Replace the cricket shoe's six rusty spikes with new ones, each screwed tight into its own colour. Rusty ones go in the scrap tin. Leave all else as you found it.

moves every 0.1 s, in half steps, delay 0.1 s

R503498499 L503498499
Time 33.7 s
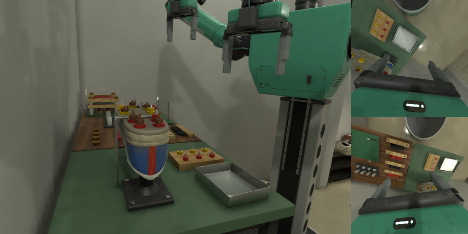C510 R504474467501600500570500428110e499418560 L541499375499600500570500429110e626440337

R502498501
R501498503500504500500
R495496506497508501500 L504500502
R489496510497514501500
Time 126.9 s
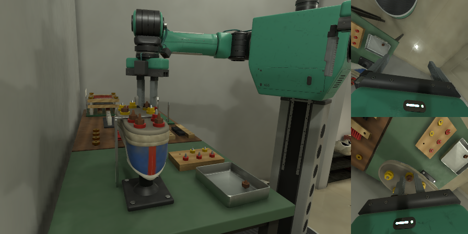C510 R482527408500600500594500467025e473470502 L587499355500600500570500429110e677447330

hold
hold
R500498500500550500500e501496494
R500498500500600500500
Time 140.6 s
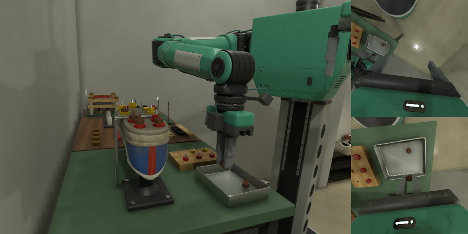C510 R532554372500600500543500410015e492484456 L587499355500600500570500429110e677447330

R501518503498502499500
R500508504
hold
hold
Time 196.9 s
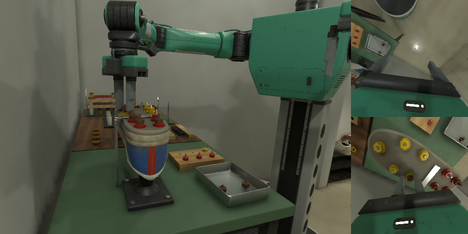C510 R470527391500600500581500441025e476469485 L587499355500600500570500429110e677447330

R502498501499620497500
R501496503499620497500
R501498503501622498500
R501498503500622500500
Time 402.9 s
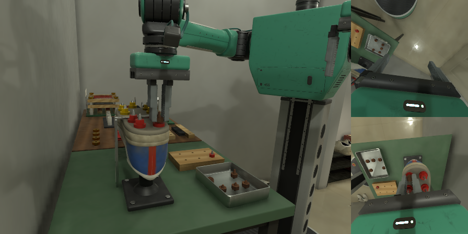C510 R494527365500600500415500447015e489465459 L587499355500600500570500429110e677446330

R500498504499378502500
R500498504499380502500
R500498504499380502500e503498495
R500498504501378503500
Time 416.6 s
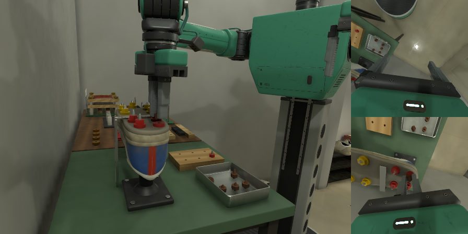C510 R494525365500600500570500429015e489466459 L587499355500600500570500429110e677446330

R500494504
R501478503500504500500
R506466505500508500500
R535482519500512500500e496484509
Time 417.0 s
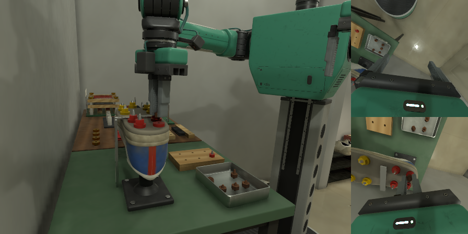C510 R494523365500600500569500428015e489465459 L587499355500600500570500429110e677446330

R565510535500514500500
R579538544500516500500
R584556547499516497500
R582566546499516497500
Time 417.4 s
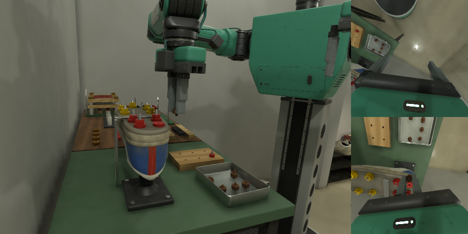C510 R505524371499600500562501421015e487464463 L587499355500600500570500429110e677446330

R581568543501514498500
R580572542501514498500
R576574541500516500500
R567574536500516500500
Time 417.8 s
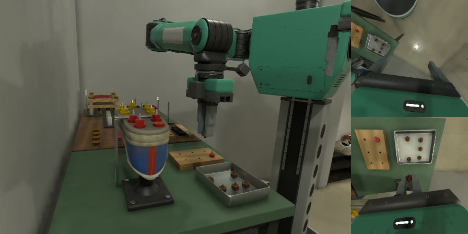C510 R523539380500600500553500415015e485471465 L587499355500600500570500429110e677446330

R556570531500516500500
R536558522501512498500
R519542511500508500500
R506528505498504499500
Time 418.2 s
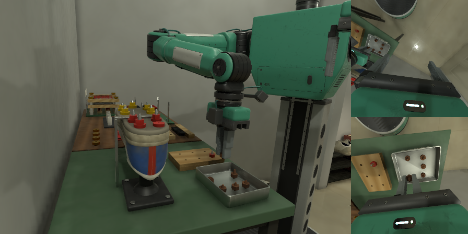C510 R534554386500600500543500410015e486479464 L587499355500600500570500429110e677446330

R503518504498502499500
R498508504
hold
hold
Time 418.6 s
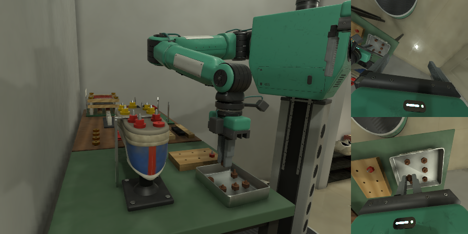C510 R535559387500600500541500409015e486482464 L587499355500600500570500429110e677446330

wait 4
R500498500
hold
hold
hold
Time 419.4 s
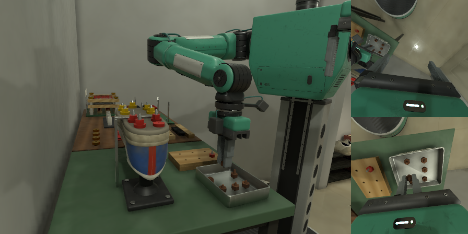C510 R535559386500600500541500409015e486482464 L587499355500600500570500429110e677446330

R505514504
R508528506502498501500
R506534505
R503532504
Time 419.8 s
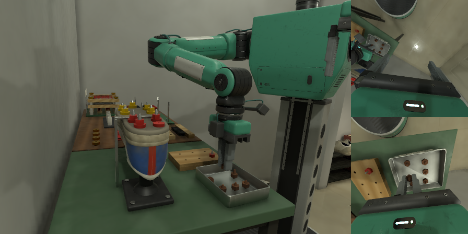C510 R536562387500600500541500409015e487484463 L587499355500600500570500429110e677446330

R501526503
R499516502500500500510
R500506504500500500508
hold
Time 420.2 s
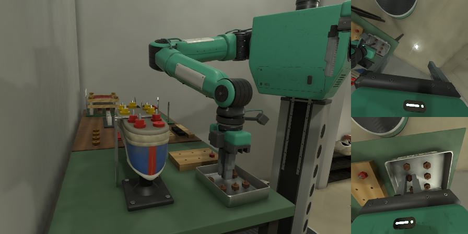C510 R536568387500600501541501409019e488487463 L587499355500600500570500429110e677446330

R501498503
hold
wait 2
R500476504498502499500
R498454513498504499500
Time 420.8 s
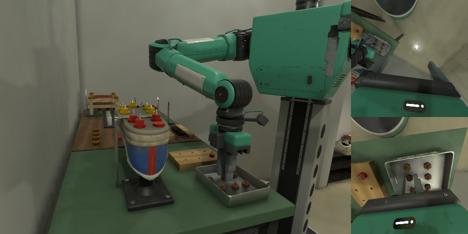C510 R536568387500600501541501409023e488487463 L587499355500600500570500429110e677446330

R493444548500504500500
R489448588500504500505e460462565
R487460611500506500500
R486476613500506500500
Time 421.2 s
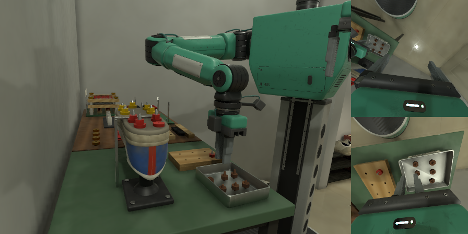C510 R535558396500600500539500408024e482481471 L587499354500600500570500429110e677446330

R488498590500504500500
R493512561500504500500
R498518532
R498516513
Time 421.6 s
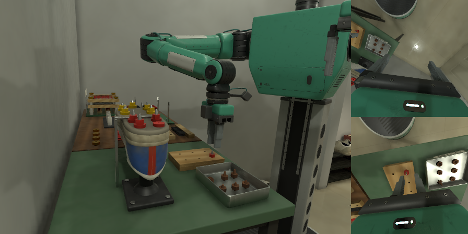C510 R532556415500600499535499406028e476479486 L587499355500600500570500429110e677446330

R500510504
hold
hold
hold
hold
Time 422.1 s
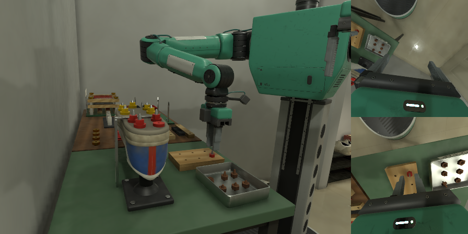C510 R532559416500600500535500406028e476480488 L587499355500600500570500429110e677446330

R500512500500498500500
R500524500500496500500
R501530503
R501524503500498500500
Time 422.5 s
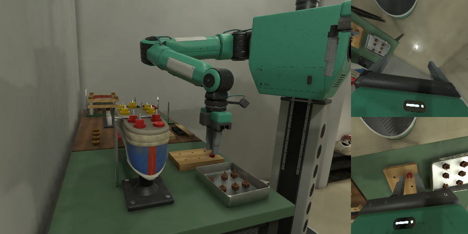C510 R532562416500600500537500407028e476482487 L587499355500600500570500429110e677446330

R501516503
hold
R499500502
R499500502500500500472
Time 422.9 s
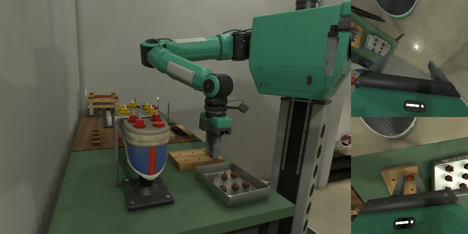C510 R532565416500600500537500407028e477484487 L587499355500600500570500429110e677446330

hold
hold
R502498501
hold
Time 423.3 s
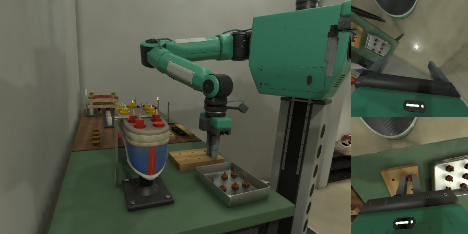C510 R532566416500600500537500407015e477484487 L587499355500600500570500429110e677446330

hold
hold
R501478503500496500500
R498454499500492500500
R482434478500486500500
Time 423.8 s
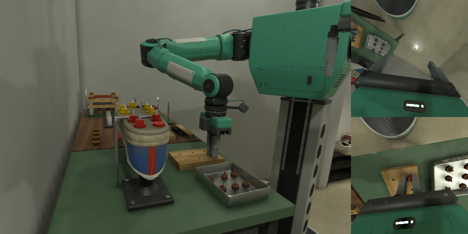C510 R532564416500600500538500408015e477483487 L587499355500600500570500429110e677446330

R464424454500482500500
R452424437500482500500e504452478
R447426430499482502500
R442426426499482502500
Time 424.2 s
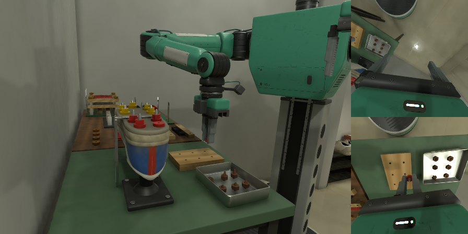C510 R526550407500600500549500413015e477474484 L587499355500600500570500429110e677446330

R441428428500482500500
R440432425498482499500
R440434425497482501500
R440436425499482502500
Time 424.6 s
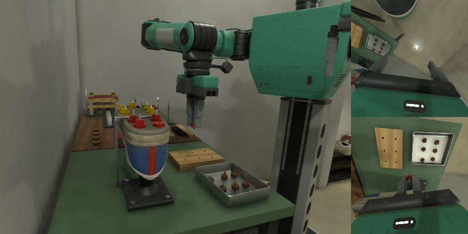C510 R513535391501600500560500420015e479467477 L587499355500600500570500429110e677446330

R439438424499482502500
R442444426499482502500
R448452433499482502500
R458470449499484502500
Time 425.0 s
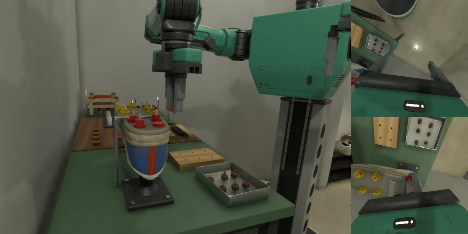C510 R500522374500600500570500429015e485462466 L587499355500600500570500429110e677446330

R472490467499488502500
R485506486
R495512497
R501510503
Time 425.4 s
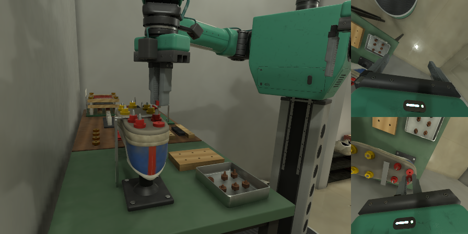C510 R494519365500600500576500436015e489462459 L587499355500600500570500429110e677446330

hold
R501498503
hold
hold
R501508503498500499500
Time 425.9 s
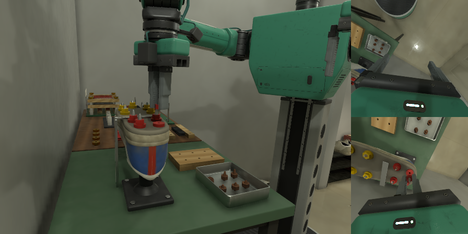C510 R494520365500600500576500435015e489462459 L587499355500600500570500429110e677446330

R501518503
R501522503
R499520502
R501516503
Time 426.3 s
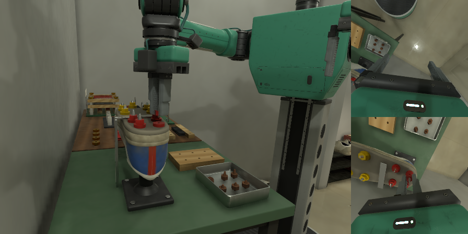C510 R494524365500600500576500435015e489464459 L587499355500600500570500429110e677446330

R500510504
R500504504
R501502503501508498500
R501500503501548498500
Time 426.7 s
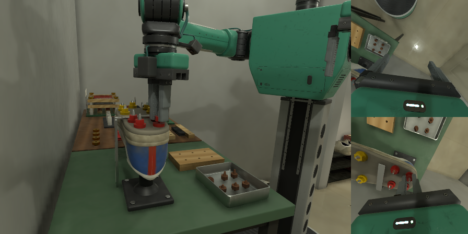C510 R494526365500600500576500435015e489466459 L587499355500600500570500429110e677446330

R501500503498590499500e503494493
R501500503499612497500
R500500504499618497500
R500500504499618497500
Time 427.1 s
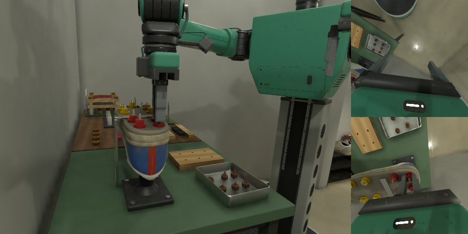C510 R494526365500600500520500402015e489464459 L587499355500600500570500429110e677446330

R501500503499616497500
R501500503499616497500
R501500503499618497500
R501500503499618497500
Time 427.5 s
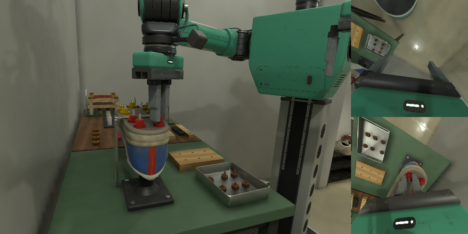C510 R494526365500600500439500421015e489464459 L587499355500600500570500429110e677446330

R501500503501618498500
R501500503501618498500
R501500503498616499500e503492493
R501500503498616499500
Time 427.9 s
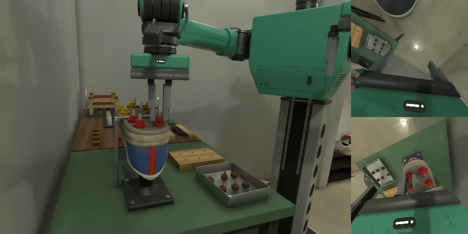C510 R494527365500600500400500497015e489463459 L587499355500600500570500429110e677446330

R501500503499618497500
R501500503499618497500
R501500503499618497500
R501500503499616497500
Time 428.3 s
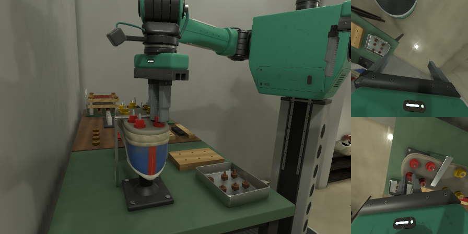C510 R494527365500600500433500574015e490461459 L587499355500600500570500429110e677446330

R501500503499616497500
R501500503499618497500
R501500503499618497500e505490494
R501498503499618497500
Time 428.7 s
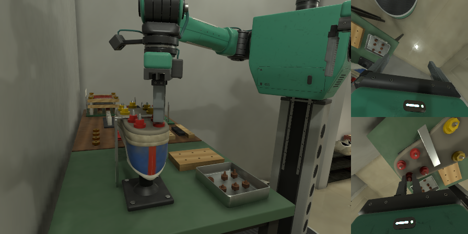C510 R494527365500600500513500599015e490460458 L587499355500600500570500429110e677446330

R501496503499612497500
R501494503499588497500
R501492503499558497500
R501492503500530500500
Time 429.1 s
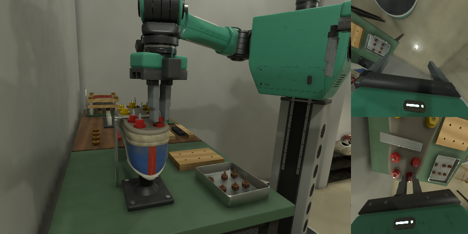C510 R494527365500600500575500566015e491457458 L587499355500600500570500429110e677446330

hold
hold
hold
R501494503500500500510
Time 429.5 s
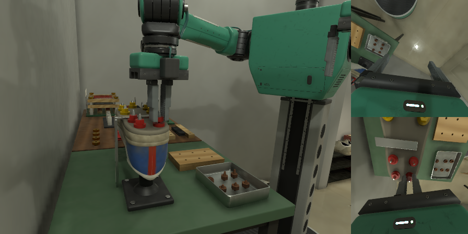C510 R494527365500600500581500559015e491457458 L587499355500600500570500429110e677446330

hold
R500498504
hold
hold
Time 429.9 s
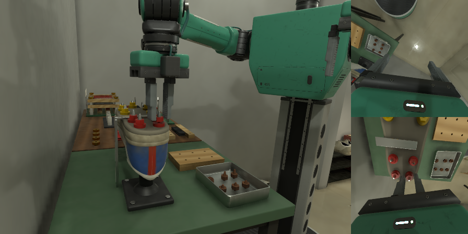C510 R494526365500600500581500559025e491456458 L587499355500600500570500429110e677446330

hold
hold
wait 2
R501498503500450500500
R501498503499400502500
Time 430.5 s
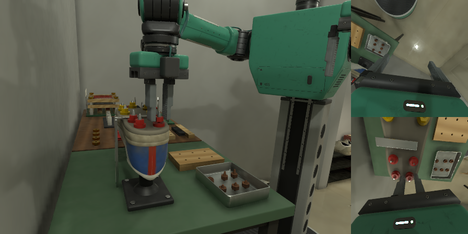C510 R494526365500600500578500562025e491456458 L587499355500600500570500429110e677446330

R498498504499380502500
R498498504499380502500
R501498503500380500500
R501498503500378500500
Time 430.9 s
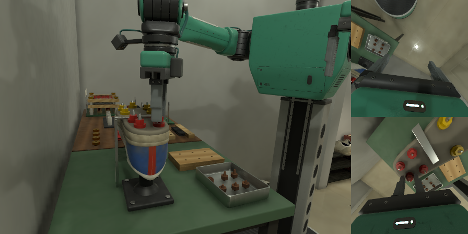C510 R494526365500600500502500600025e490459458 L587499355500600500570500429110e677446330

R501498503499378502500
R501498503499380502500
R500498504499380502500
R501498503499380502500
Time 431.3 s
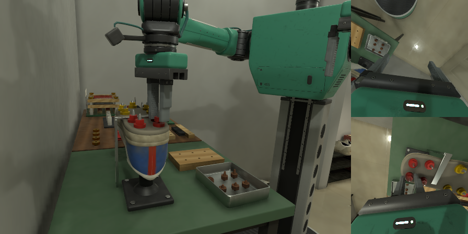C510 R494526365500600500423500564025e490461458 L587499355500600500570500429110e677446330

R501498503499378502500e503504495
R501500503500378500500
R500498504500378500500
R500500504499380502500
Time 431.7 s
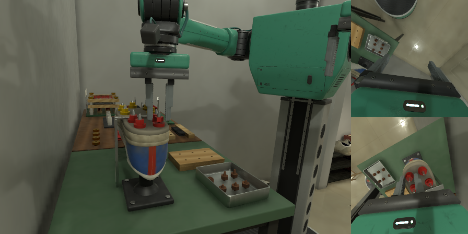C510 R494526365501600500402500480025e490462459 L587499355500600500570500429110e677446330

R500498504499380502500
R501496503499378502500
R499498502499378502500
R501498503500378500500
